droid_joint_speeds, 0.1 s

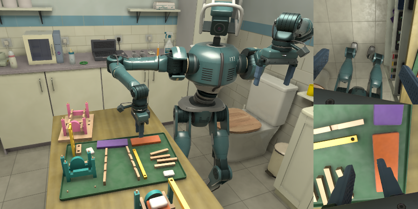R joints 89 93 -97 120 -94 84 -79, 326 -423 98, -1 0 -100, -96 -28 1, 35. L joints 135 12 -112 67 -46 98 -131, 477 62 406, 0 0 -100, 0 -100 0, 110. Torso joints 411. Base. Camera 1202 -458 691, -88 11 -45, 11 99 4

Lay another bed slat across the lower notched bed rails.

[-0.15, -0.72, 0.00, -0.02, -0.13, -0.08, 0.61, 0.63, -0.01, 0.00, 0.00, -0.01, 0.00, 0.00, -0.01, 0.00, 0.000, 0.000, 0.000, 0.00]
